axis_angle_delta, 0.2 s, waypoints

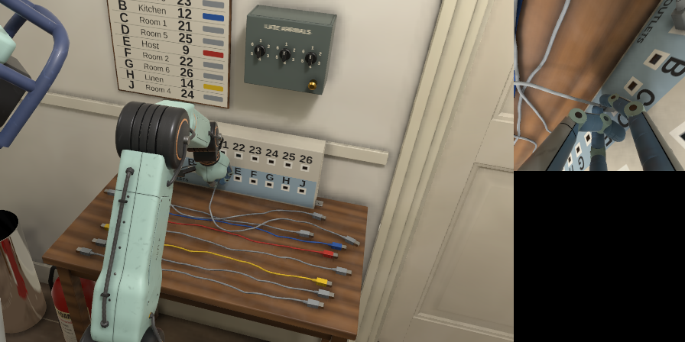R 602 38 63, 49 -1 -87, 87 3 49, 15, tips 0 25 108, 10 3 148, -10 3 148. Base. Camera -409 -289 843, 80 17 -57, 24 -97 6

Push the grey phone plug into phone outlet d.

position: 0.5 0.0 -0.2; rotation: 0.11 -0.99 -0.11 0.5; gripper: 2.6; thumb: 0.0 0.0 0.0; index: -0.2 1.2 0.2; middle: -0.2 1.4 0.3
base: -0.1 0.0 0.0
